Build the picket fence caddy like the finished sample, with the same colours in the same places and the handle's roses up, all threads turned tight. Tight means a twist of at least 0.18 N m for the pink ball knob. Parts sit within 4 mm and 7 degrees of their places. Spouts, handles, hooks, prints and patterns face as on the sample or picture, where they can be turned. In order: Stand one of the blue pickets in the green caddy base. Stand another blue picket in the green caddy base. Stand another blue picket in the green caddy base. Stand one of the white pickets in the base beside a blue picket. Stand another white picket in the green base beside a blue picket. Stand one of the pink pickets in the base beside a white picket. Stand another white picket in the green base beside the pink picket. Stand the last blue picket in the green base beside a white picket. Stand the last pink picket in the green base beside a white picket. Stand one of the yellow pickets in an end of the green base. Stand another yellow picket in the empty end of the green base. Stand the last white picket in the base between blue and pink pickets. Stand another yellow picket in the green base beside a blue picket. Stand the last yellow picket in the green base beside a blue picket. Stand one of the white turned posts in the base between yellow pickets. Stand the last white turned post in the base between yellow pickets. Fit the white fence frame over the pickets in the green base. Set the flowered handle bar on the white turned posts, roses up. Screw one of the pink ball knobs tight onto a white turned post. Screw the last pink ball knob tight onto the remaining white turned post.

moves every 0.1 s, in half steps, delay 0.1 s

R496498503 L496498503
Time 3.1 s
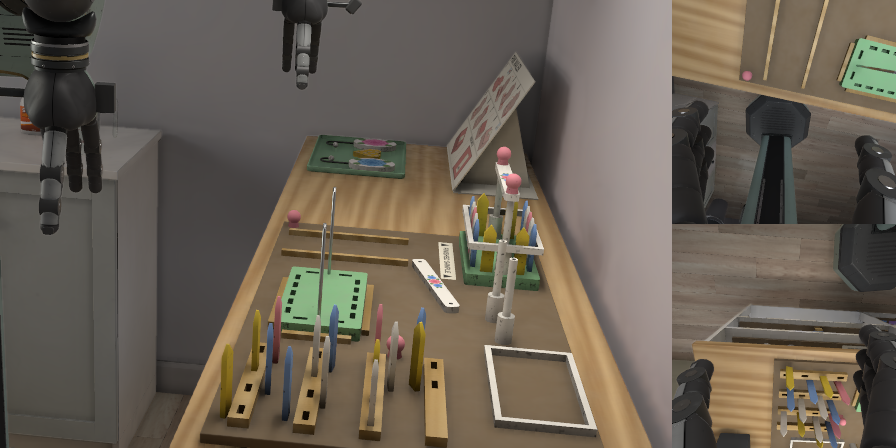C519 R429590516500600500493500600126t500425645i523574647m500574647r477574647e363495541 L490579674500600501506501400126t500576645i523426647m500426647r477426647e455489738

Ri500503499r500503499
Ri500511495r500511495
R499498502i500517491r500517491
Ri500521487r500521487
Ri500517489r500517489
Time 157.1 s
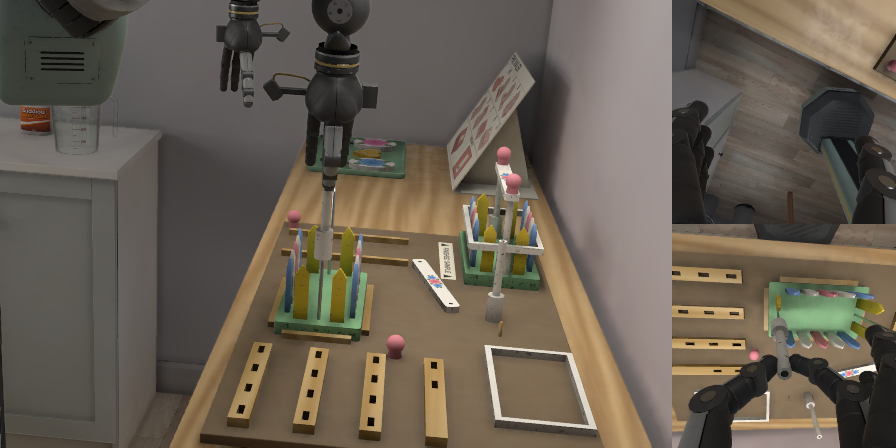C519 R502600582499600507494493600007t500487644i523578645m500511646r477578645e482506510 L459604748500600501527501404126t500576645i523426647m500426647r477426647e390517765

R496572498e524548506
R498570499e523556504
R499566497500498500500e520556502
R499546497e514538503
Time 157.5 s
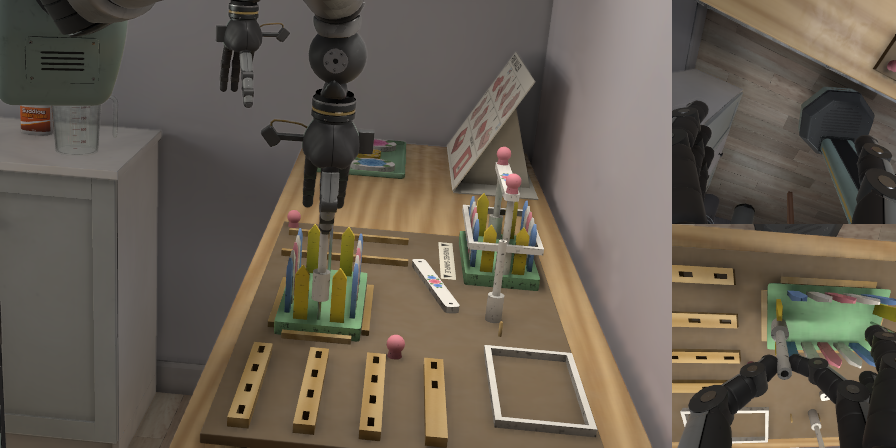C519 R502616582499600507495493600007t500487644i523578645m500511646r477578645e487516511 L458604748500600501527501404126t500576645i523426647m500426647r477426647e390517765

R496526498
R498508499
R496502498
hold
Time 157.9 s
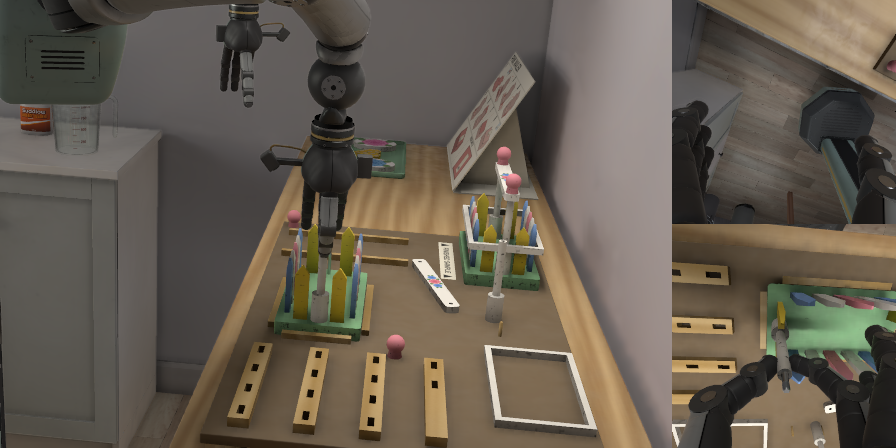C519 R502622582499600507494493600006t500487644i523578645m500511646r477578645e489521512 L458604748500600501527501404126t500576645i523426647m500426647r477426647e390517765

hold
Rt500508496m500488495r500499500
R498500499t500503499m500496499r500499500
Rt500499500m500501500r500501500
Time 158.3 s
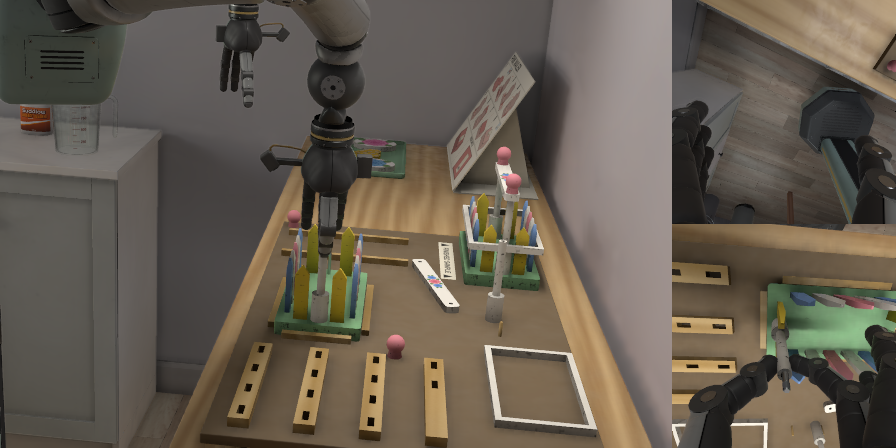C519 R502622582499600507494493600007t500487644i523578645m500511646r477577645e489521512 L458604748500600501527501404126t500576645i523426647m500426647r477426647e390517765

Rr500501500
Rt500499500
R496496498t500499500m500500499
R496480498t500497500m500502500
R498460499t500492500i500508496m500508500r500508496
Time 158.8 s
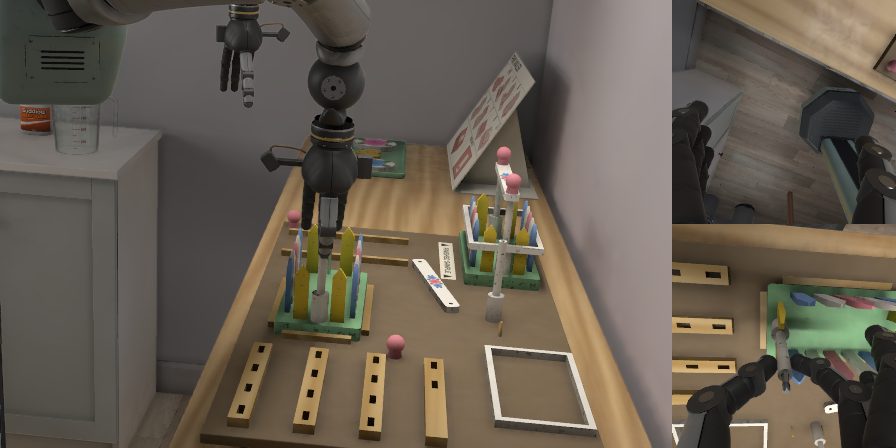C519 R502623582499600507494493600010t500485644i523578645m500513646r477579645e489521512 L459604748500600501527501404126t500576645i523426647m500426647r477426647e390517765

R498442499t500490500i500514492m500510500r500514492
R502438501500502500500t500493500i500516491m500507500r500517489
R523458508500510500500i500515490r500515489
R549484515500518500500i500512491r500511492
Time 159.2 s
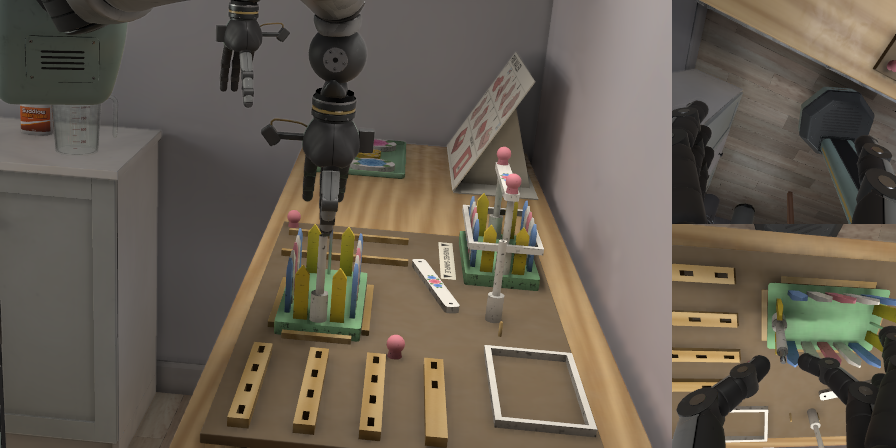C519 R503612582499600507494493600027t500477645i523590639m500521646r477590639e486517510 L458604748500600501527501404126t500576645i523426647m500426647r477426647e390517765

R578498525500526500500i500505495r500507494e530486544
R598500529500532500500i500504497e536486554
R608498532501536498500i500504496r500502498e540494561
R607498534501536498500i500504496e540498563
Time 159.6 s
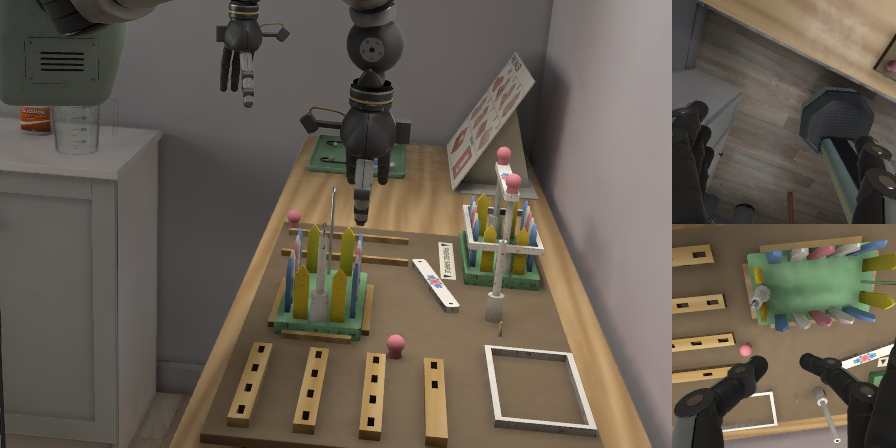C519 R518610587500600507512493599028t500476645i523598633m500522646r477601630e491514518 L459604748500600501527501404126t500576645i523426647m500426647r477426647e390518765

R603498532501534498500e538502567
R602498531501534498500i500502498e537506573
R603498532501536498500e536508579
R605500533502536496500i500502498e535512586
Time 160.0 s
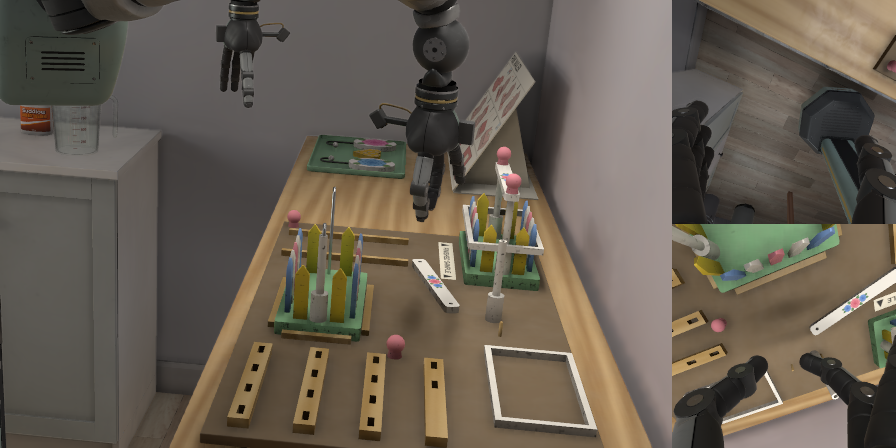C519 R542610595502600507538493592028t500476645i523597634m500522646r477602629e500514533 L458604748500600501527501404126t500576645i523426647m500426647r477426647e390518765

R603518532502536496500e534526592
R594536529499532497500
R571542521499524497500
R546540512501516498500
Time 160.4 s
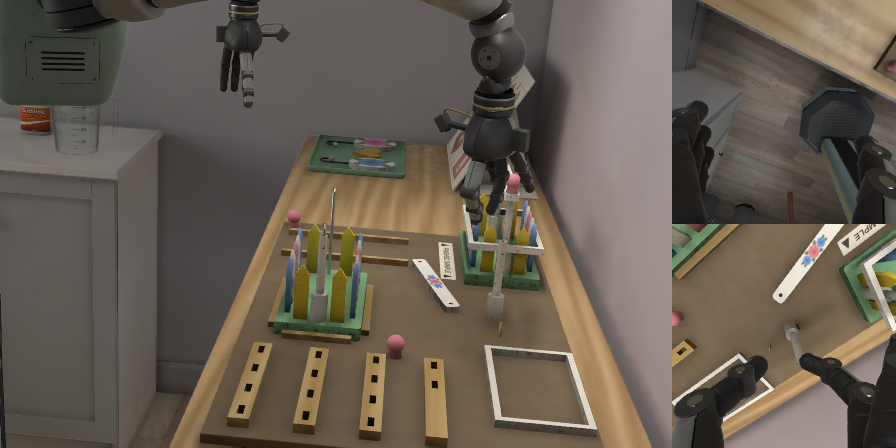C519 R564614602504600506560493579028t500476645i523596635m500522646r477602629e507519552 L459604748500600501527501404126t500576645i523426647m500426647r477426647e390518765

R521524500501508498500
R504506497
hold
hold
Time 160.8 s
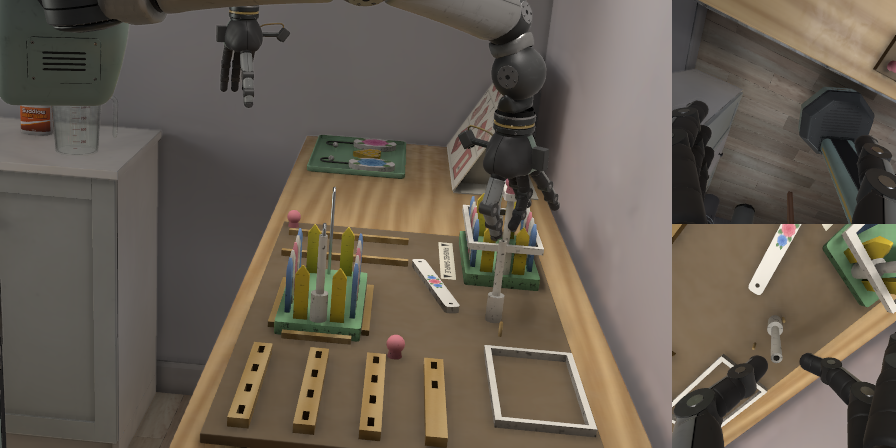C519 R571620604504600506566493574028t500476645i523595635m500522646r477602629e508524559 L459604748500600501527501404126t500576645i523426647m500426647r477426647e389518765

R498512495t500501500i500507494m500499500
R499524490t500504500m500496500
R497532489
R495530493t500504500m500496500
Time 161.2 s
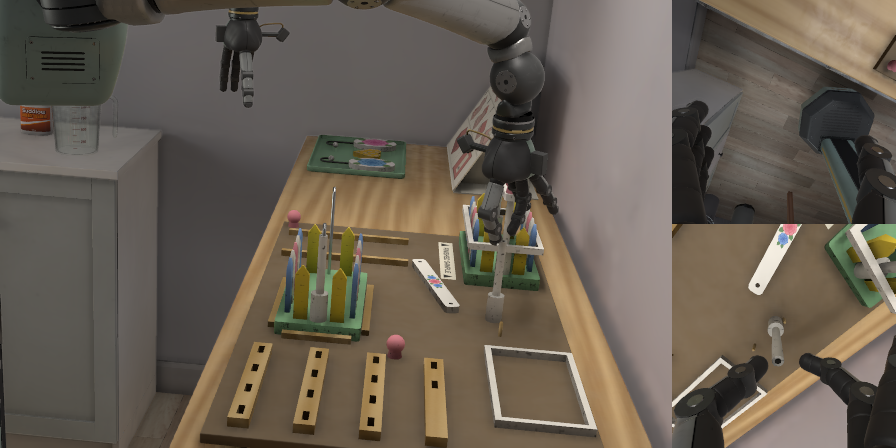C519 R571622603505600506566492575027t500477645i523598633m500521646r477602629e509526558 L458604748500600500527501404126t500576645i523426647m500426647r477426647e389518765

R496520495t500504500m500496500
R496510498t500504500m500496500
R498504499t500504500m500496500
Rt500504500m500496500
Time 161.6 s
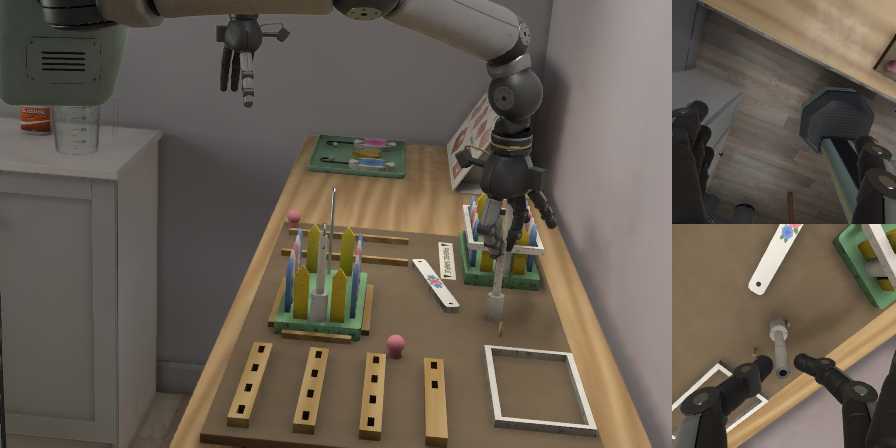C519 R570627603505600506566492575017t500481645i523600632m500516646r477602629e509529558 L458604748500600501527501404126t500576645i523426647m500426647r477426647e389518765

Rt500504500m500496500
Rt500504500m500496500
Rt500504500m500496500
Rt500502499m500496498r500500501
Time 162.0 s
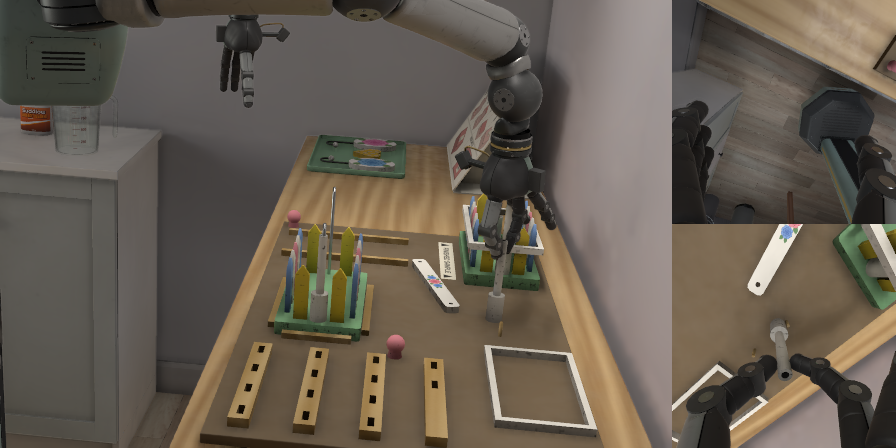C519 R570628603505600506566492575010t500485645i523600631m500513647r477602629e509529558 L459604748500600501527501404126t500576645i523426647m500426647r477426647e389518765

Rt500506497i500499500m500489495r500496504
R497498496t500510495i500496503m500483492r500494505
R497486496i500494505r500492506
R496466498t500510496i500495504r500493505
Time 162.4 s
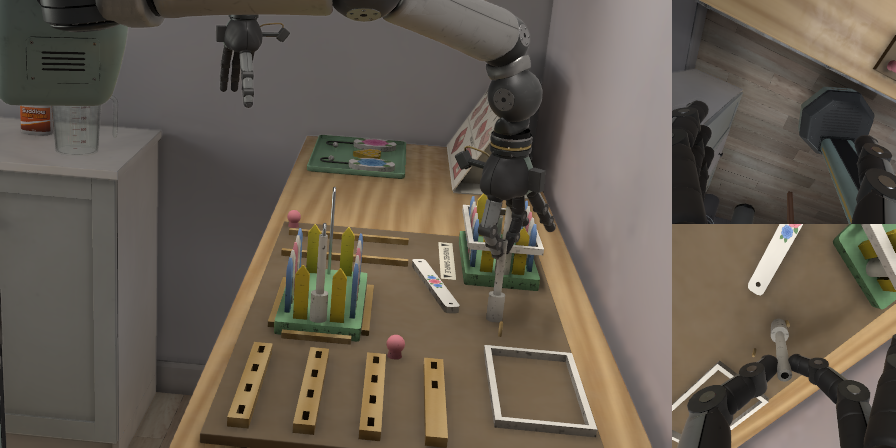C519 R570627603505600506566492575007t500486644i523595636m500511646r477598633e509529558 L459604748500600501527501404126t500576645i523426647m500426647r477426647e389518765

R496436498i500496502r500493505
R494412499i500497502r500493504e493450501
R478400506i500498501r500493504e489442494
R459404512i500495503r500493504e485444485
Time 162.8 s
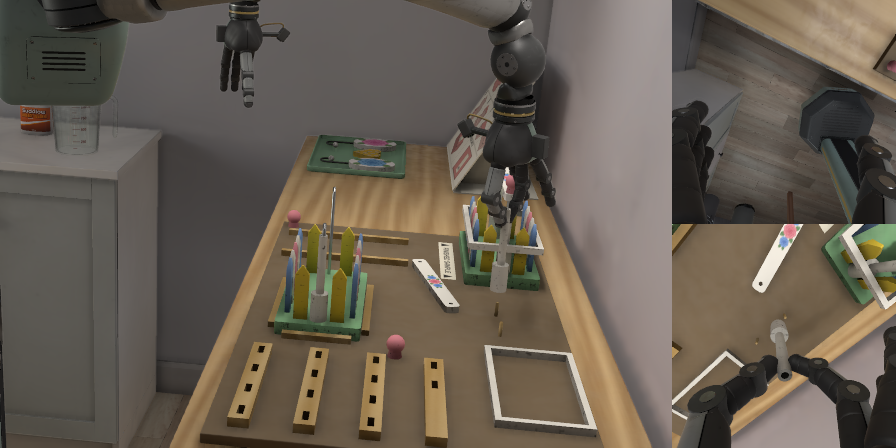C519 R570612603505600506566492575007t500487644i523590639m500511646r477589639e508521556 L459604748500600501527501404126t500576645i523426647m500426647r477426647e389518765

R444414519r500493504e484450480
R435420523e480444482
R429424525i500496502r500494503e476438489
R425424527r500495503e472432493
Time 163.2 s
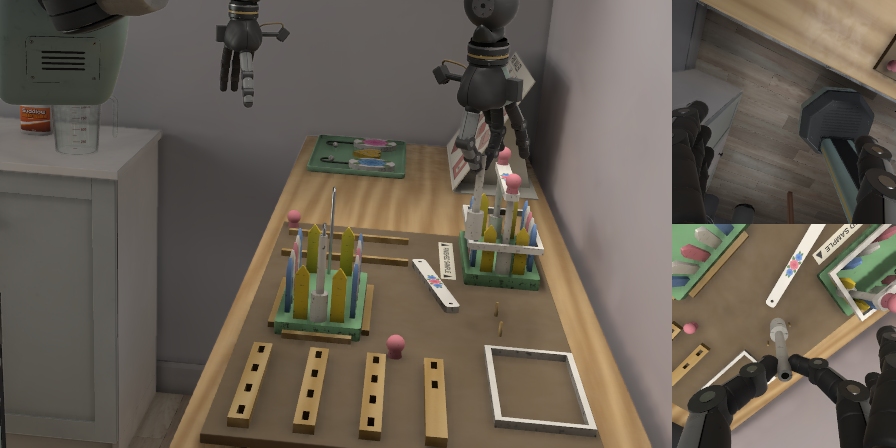C519 R557594608506600506566492575007t500487644i523585642m500511646r477582643e504509551 L458604748500600501527501404126t500576645i523426647m500426647r477426647e389517765

R421432527e473442494
R417444530i500497501e474450497
R411468533e478460499
R406488535i500497501e487476499
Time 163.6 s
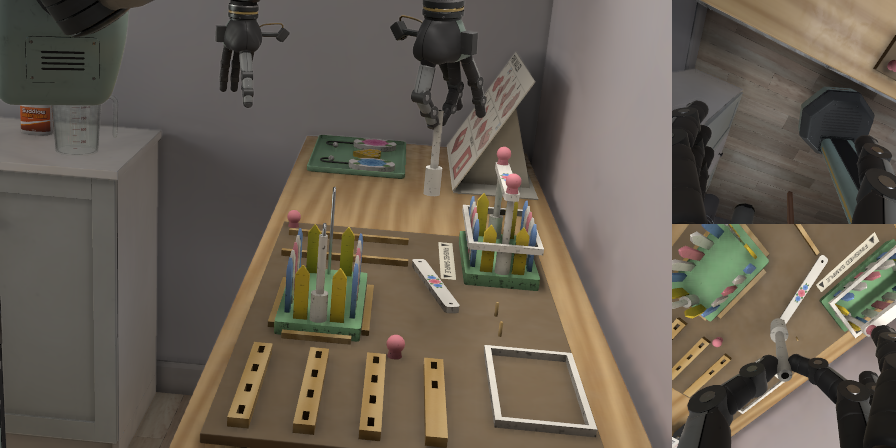C519 R540581614506600506566492575007t500487644i523581644m500511646r477578645e497496548 L458604748500600500527501404126t500576645i523426647m500426647r477426647e390517765

R402498537i500497501e493488501
R402500537
R403500535
R409502532
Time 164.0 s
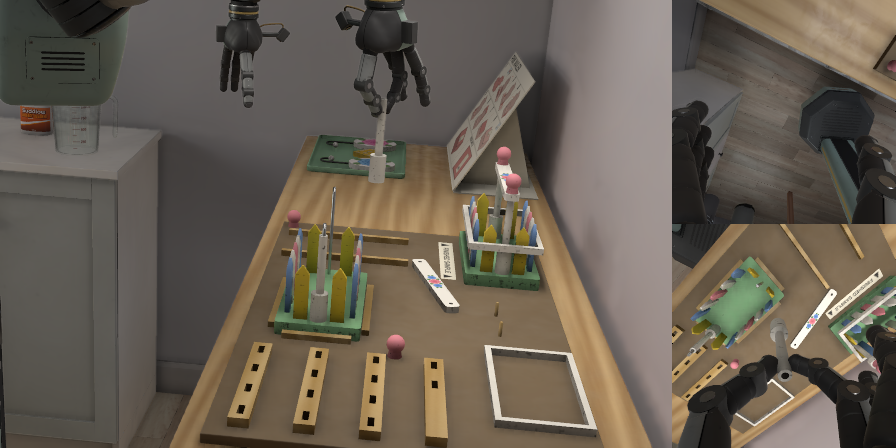C519 R519581623505600506566492575007t500487644i523578645m500511646r477578645e495492548 L458604748500600501527501404126t500576645i523426647m500426647r477426647e390518765

R432512524
R456520514
R479516505
R494504499502500501500
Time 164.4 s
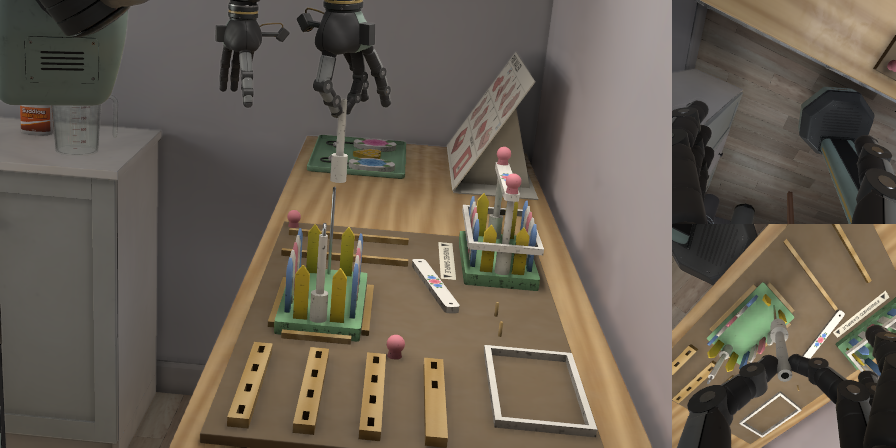C519 R506583627505600505566493575007t500487644i523578645m500511646r477578645e496492552 L458604748500600500527501404126t500576645i523426647m500426647r477426647e390517765

R499498497
hold
hold
R495502497e498496504
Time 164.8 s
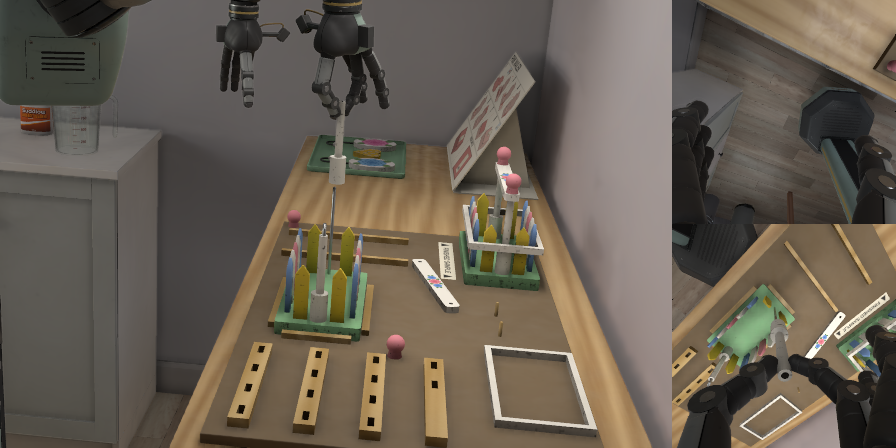C519 R506584627505600506566492575007t500487644i523578645m500511646r477578645e496492552 L458604748500600501527501404126t500576645i523426647m500426647r477426647e390517765

R494506494
R496506495
R497508496
R497508496
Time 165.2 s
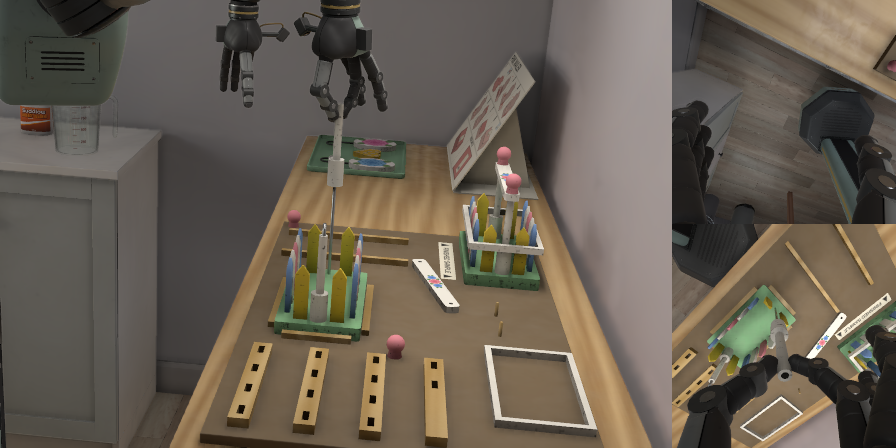C519 R506585627505600506566492575007t500487644i523578645m500511646r477578645e496492551 L458604748500600501527501404126t500576645i523426647m500426647r477426647e390517765

R497508496
R497508496
R497510496
R498512495
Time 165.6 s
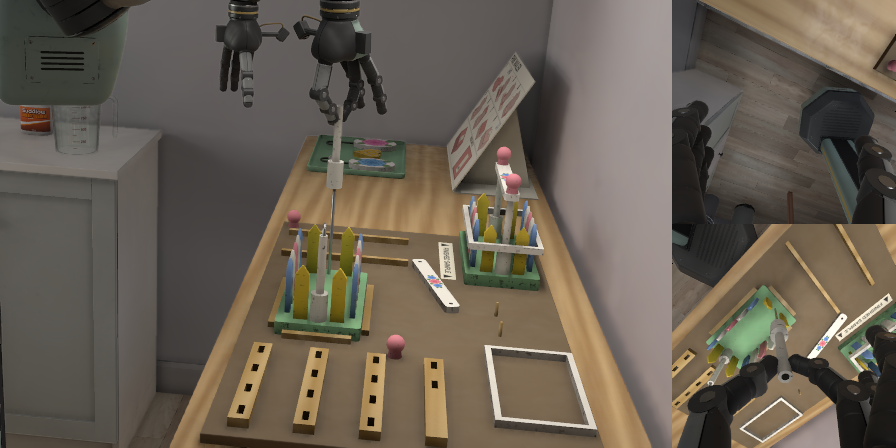C519 R505586627505600506566492575006t500487644i523578645m500511646r477578645e497493552 L458604748500600501527501404126t500576645i523426647m500426647r477426647e390517765

R500512496
hold
hold
hold
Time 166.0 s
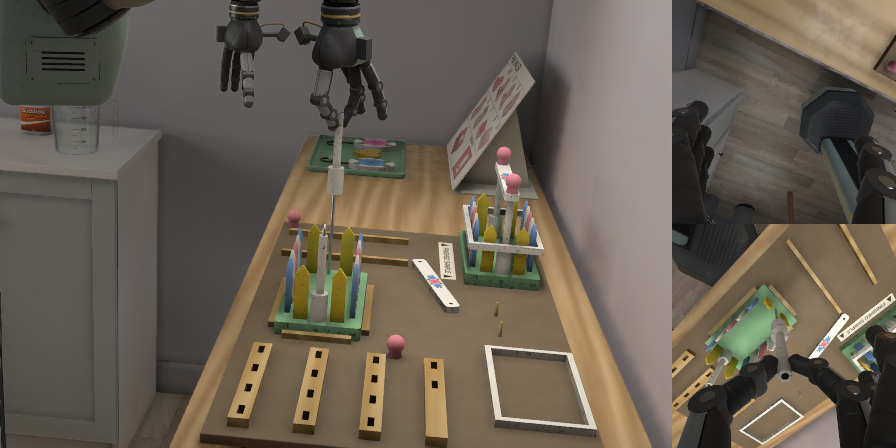C519 R506588627505600506566492575007t500487644i523578645m500511646r477578645e497494552 L459604748500600501527501404126t500576645i523426647m500426647r477426647e390517765

hold
R497498496
R499504497
R499512497
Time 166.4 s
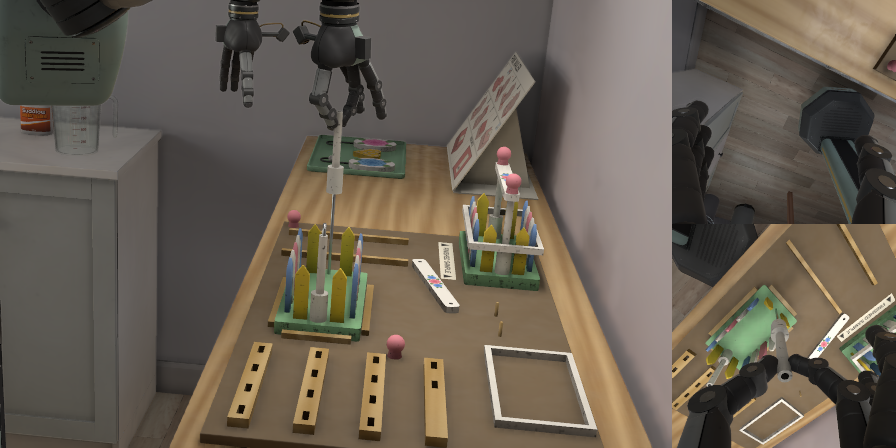C519 R505588627505600506566492575007t500487644i523578645m500511646r477578645e497494552 L458604748500600501527501404126t500576645i523426647m500426647r477426647e390517765

R499528497
R497548496501500498500
R499566497
R499572497e521538516
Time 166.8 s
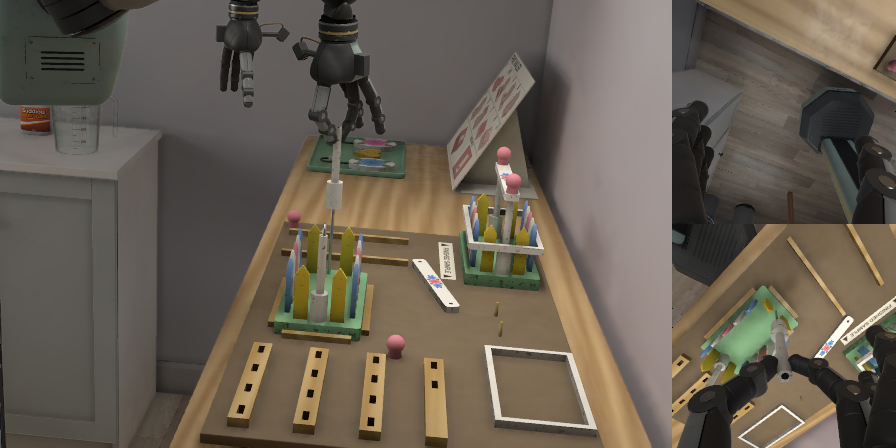C519 R505596627505600506566492575007t500487644i523578645m500511646r477578645e499497553 L458604748500600501527501404126t500576645i523426647m500426647r477426647e390517765

R499572497e518536517
R499572497e519540515
R499572497e519544515
R499568497e516542516
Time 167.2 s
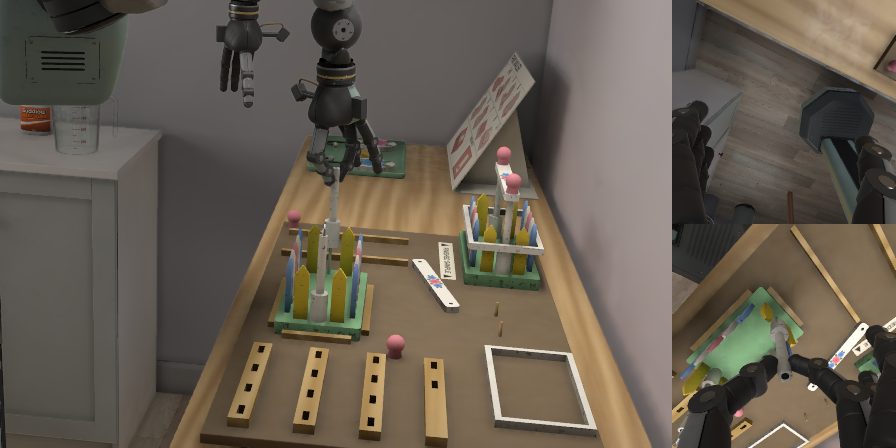C519 R506612627505600506566492574007t500487644i523578645m500511646r477578645e503506556 L458604748500600501527501404126t500576645i523426647m500426647r477426647e390517765

R499556497
R499536497
R496516498
R496504498
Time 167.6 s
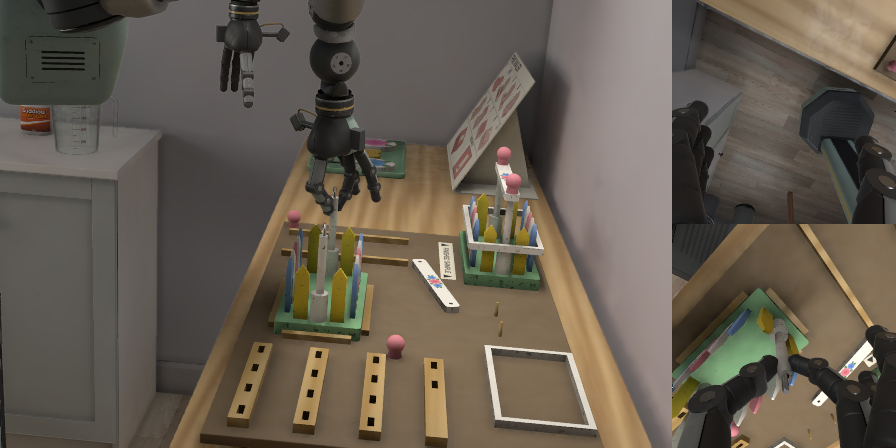C519 R506623627505600506566492574007t500487644i523578645m500511646r477578645e506513558 L459604748500600501527501404126t500576645i523426647m500426647r477426647e390517765

R497500496
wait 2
Rt500505499i500501500m500490497r500501499
Rt500484504i500507496m500511503r500508495
Rt500445501i500516490m500547504r500517489
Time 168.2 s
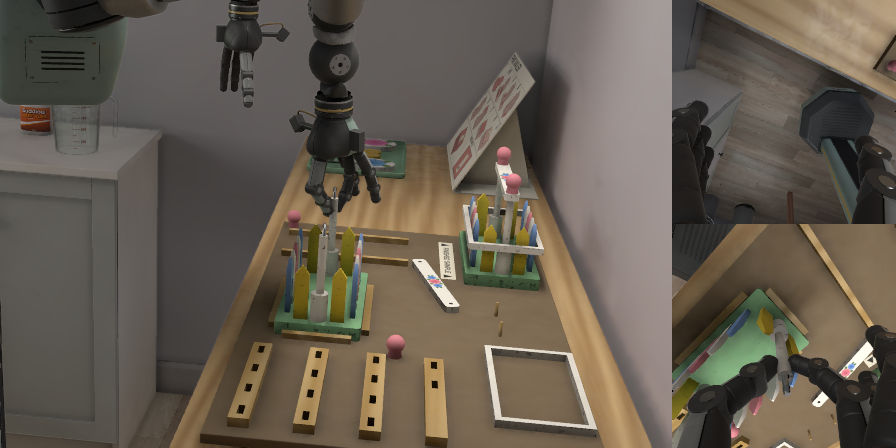C519 R506623627505600507566491574007t500487644i523578645m500511646r477578645e506514558 L458604748500600501527501404126t500576645i523426647m500426647r477426647e390517765

Rt500423489i500517490m500582489r500517490
Rt500426478i500517488r500516489
Rt500452478i500511491r500511491
Rt500474483m500519489
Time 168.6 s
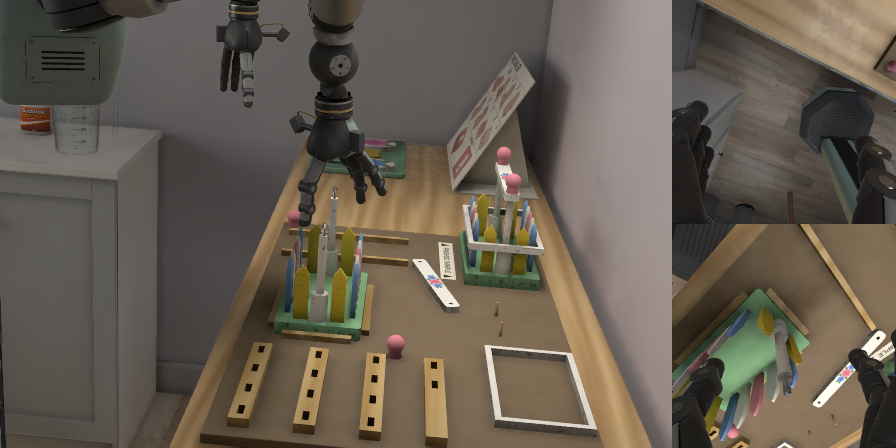C519 R506623627505600507566492574126t500424642i523596634m500579644r477596635e506514558 L459604748500600501527501404126t500576645i523426647m500426647r477426647e390517765

Rm500513490
Rt500493494
hold
Rt500499498i500499500m500502498r500499500
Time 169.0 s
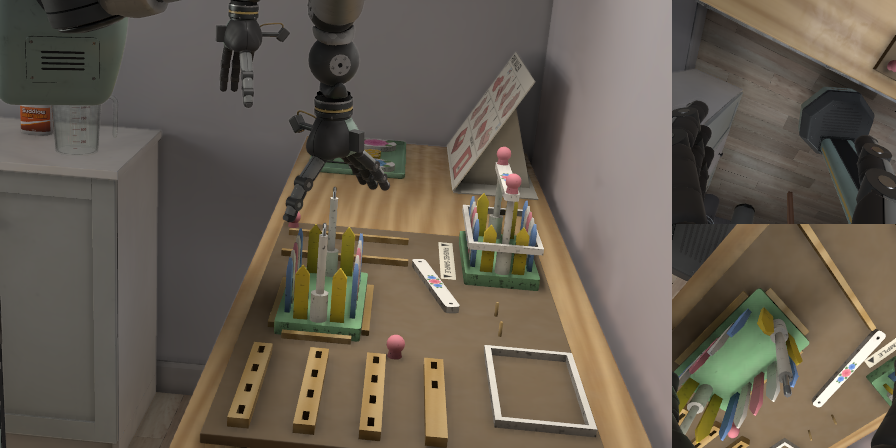C519 R505623627505600507566492574126t500401628i523600630m500600631r477602629e506514558 L458604748500600501527501404126t500576645i523426647m500426647r477426647e390517765

R504498493500496500500t500504503i500495503m500496502r500495503
R510498485500490500500t500508507i500492505m500492505r500492505
R522498473500480500500t500510509i500490506m500489507r500491506
R531500460499470502500t500510509i500489507m500489507r500489507
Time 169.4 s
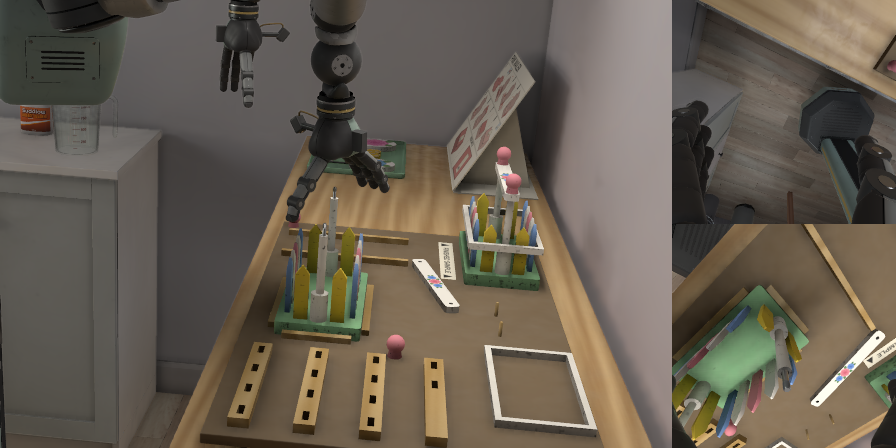C519 R507623626505600507564492577126t500402628i523596633m500597632r477597632e506514557 L458604748500600500527501404126t500576645i523426647m500426647r477426647e390517765

R538500452499464502500t500511509i500489508m500488508r500489508
R540498451497462501500t500511508i500490507m500490507r500493505
R539498453497462501500t500506504i500495503m500495504r500494504e491490475
R539498453498462499500t500507504i500496503m500495504r500494504e492496473
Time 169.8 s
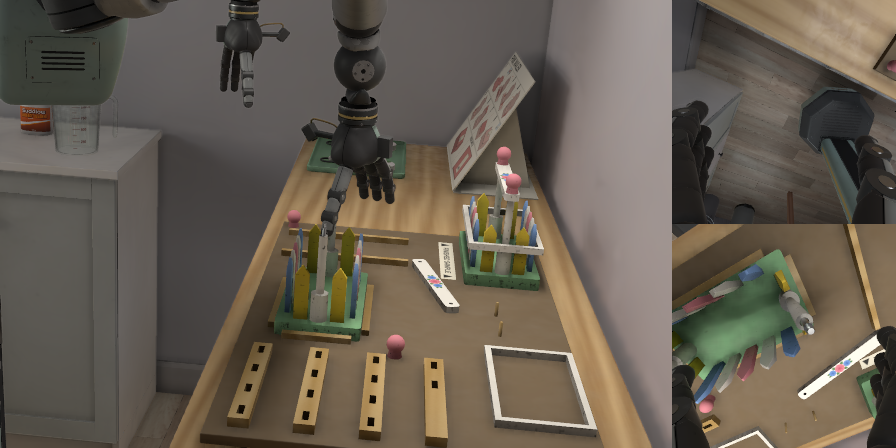C519 R515623617502600507543493590126t500413638i523583641m500585640r477585640e505513549 L459604748500600501527501404126t500576645i523426647m500426647r477426647e390517765

R539498453498462499500t500504502i500498501m500498501r500497502e494512465
R538500452499462502500t500501500i500499500m500497501r500498501e496514470
R540500451499462502500t500502501i500499501m500498501r500498501e496518470
R540498451498464499500t500502501i500497501m500496501r500496501e496516475
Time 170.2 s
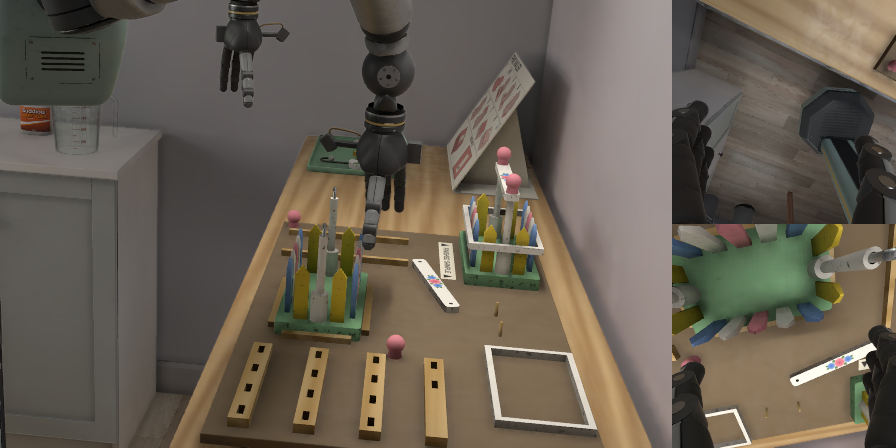C519 R523623608500600506515494599126t500418641i523580643m500580643r477581643e503514542 L458604748500600500527500404126t500576645i523426647m500426647r477426647e390518765

R539498453498464499500t500507503i500495502m500494502r500494502e496510482
R539498455498462499500t500499500i500499500m500499500r500499500e496504486
R539498455498462499500t500500501i500500501r500501500e497512485
R539498453498462499500t500498499i500503499m500503499r500503499e499520486
